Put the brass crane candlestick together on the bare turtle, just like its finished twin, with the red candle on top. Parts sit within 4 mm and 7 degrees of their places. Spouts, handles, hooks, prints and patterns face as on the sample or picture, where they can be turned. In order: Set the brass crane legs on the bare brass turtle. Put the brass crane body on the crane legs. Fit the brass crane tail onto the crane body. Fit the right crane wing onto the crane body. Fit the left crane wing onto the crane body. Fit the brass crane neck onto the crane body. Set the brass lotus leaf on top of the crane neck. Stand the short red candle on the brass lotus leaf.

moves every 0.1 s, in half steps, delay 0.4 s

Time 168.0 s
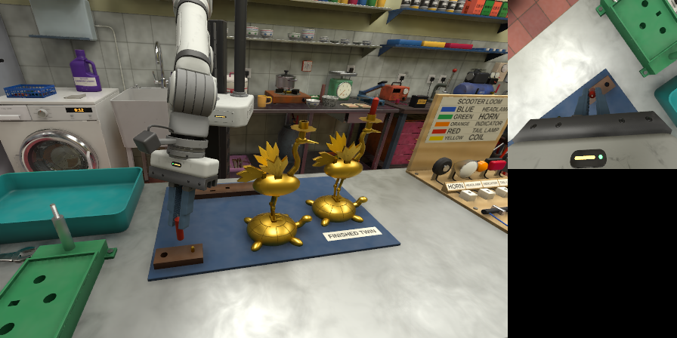C526 R468571339490595472406499533011e458468434

R569422535
R569422537500496502500
R569422535
R569422535500496500500
R569422535500496500500
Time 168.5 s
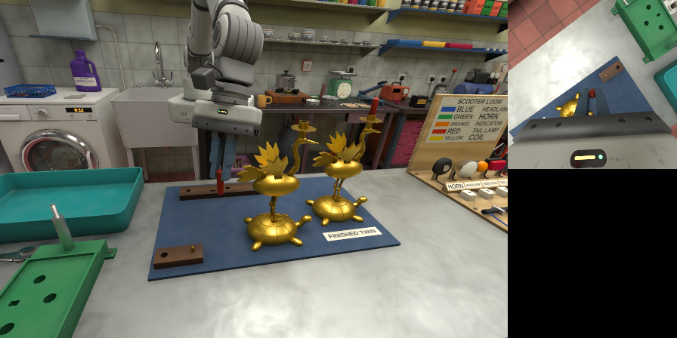C526 R486551348490595471405499530011e466454445

R569422537500496500500
R569422537500496500500
R569430535500496500500
R565454533500496502500
R557482529
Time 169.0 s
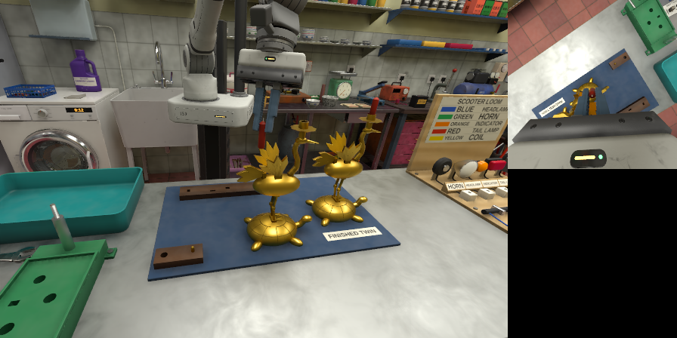C526 R504530357490595470404498527011e473445455

R536508517500498500500
R514520506
R500518500
hold
hold
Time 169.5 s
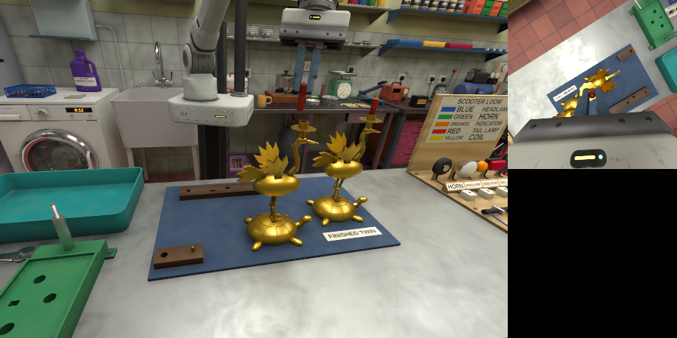C526 R522516366490595469403497524011e479442462

hold
hold
hold
hold
R498506500
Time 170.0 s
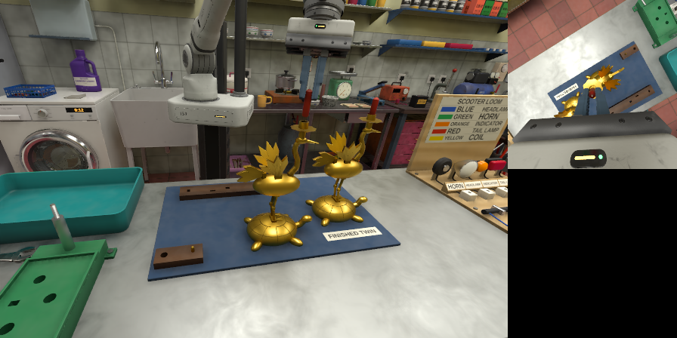C526 R523519366490595469403497523011e480443461

R498512498502500498500
R500516498
R500516498
R500514500
R500512502
hold
R500508500
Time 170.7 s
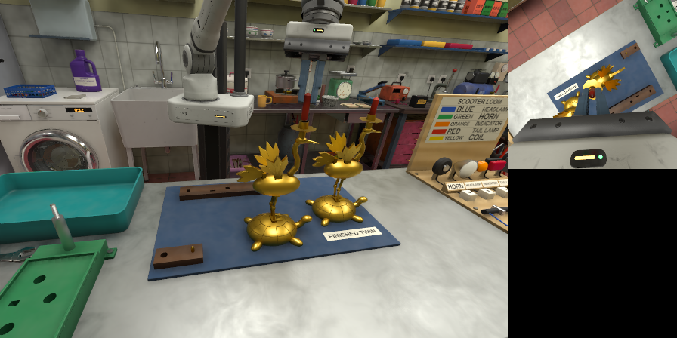C526 R523521366491595470403498523011e480443461

hold
hold
R498510500
R496516500502500498500
R494522500
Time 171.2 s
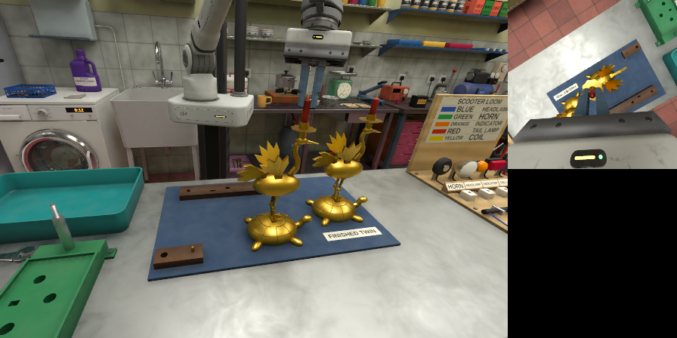C526 R523523366491595470403498523011e480444460

R494524498
R496520498
hold
hold
R496510500
R496506500
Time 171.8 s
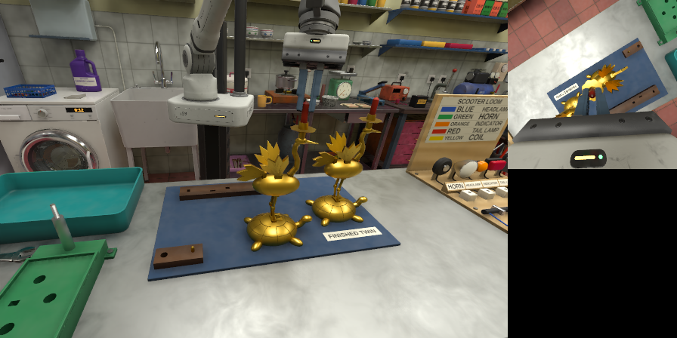C526 R523525366493595470403500523011e480444460

R496502500
R498498498
hold
R500498500
hold
hold
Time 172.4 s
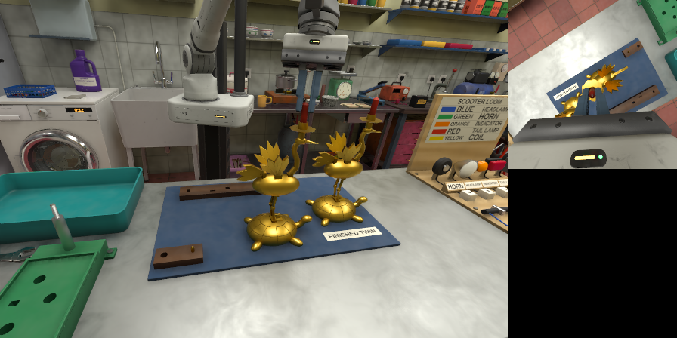C526 R523525366493595470403500523011e480444460

hold
R500498500500500500526
hold
hold
hold
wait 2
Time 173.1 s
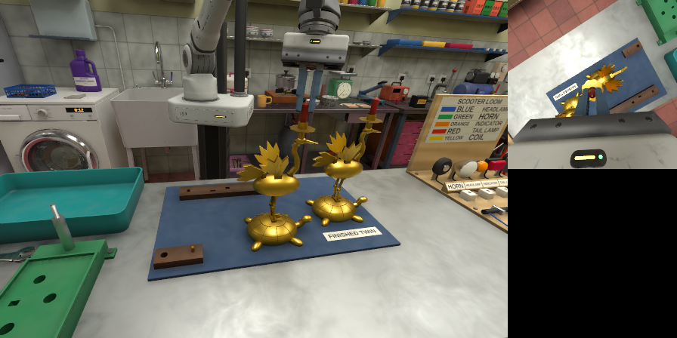C526 R523525366492595471403499523012e480444460

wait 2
R500488506
R502472512502500500500
R503454532506498500500
R505448554512496498500
R504458584522492496500
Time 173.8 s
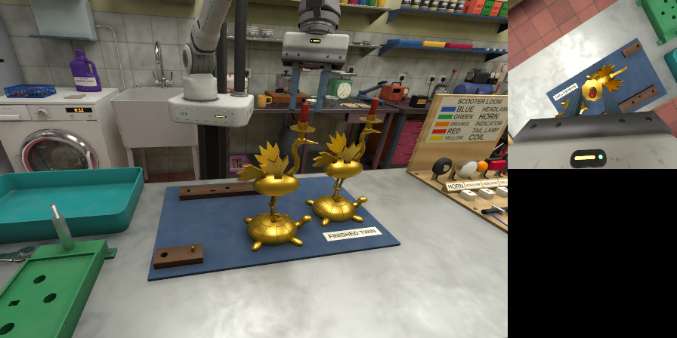C526 R523525366492595471403499523037e480444460

R502470604530490495500
R502482606532490493500
R504486594530492493500
R503492568522494494500
R501494542514496498500
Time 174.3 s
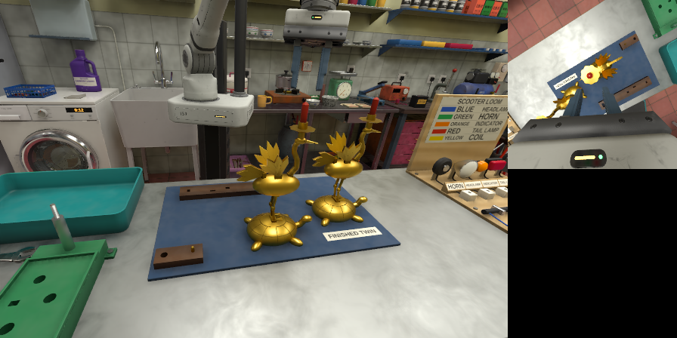C526 R524515377494598479402498520037e477437466

R500498520508498500500
hold
hold
R500500500
hold
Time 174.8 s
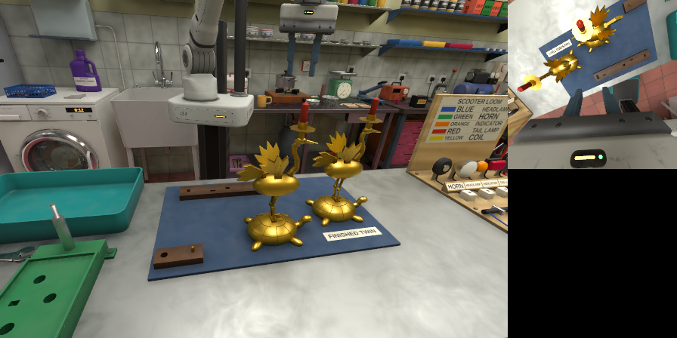C526 R524511397499600500401499514037e474430473

hold
hold
hold
hold
hold
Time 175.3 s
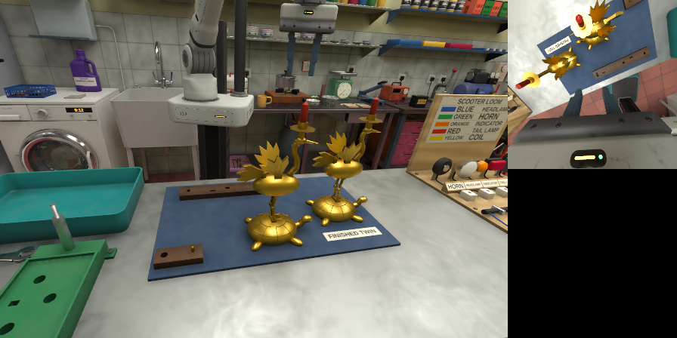C526 R524511398499600501401499513037e474430473

hold
hold
hold
hold
hold
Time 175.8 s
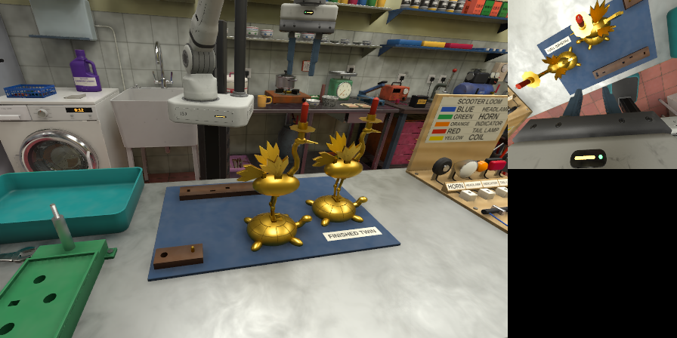C526 R524511398499600501401499513037e474430473

done
